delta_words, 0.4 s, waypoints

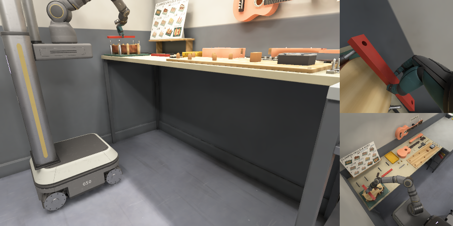R -383 -71 1689, 6 95 31, -62 -20 76, 14, tips 10 20 104, 13 54 105, 5 37 53. Base. Camera 877, 0 32 95, 100 1 0

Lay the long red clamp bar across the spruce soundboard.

R right 3 down 9 away 2 tipnear 5 tipright 4 close 13t502520494i503480492m500500500 B500500500
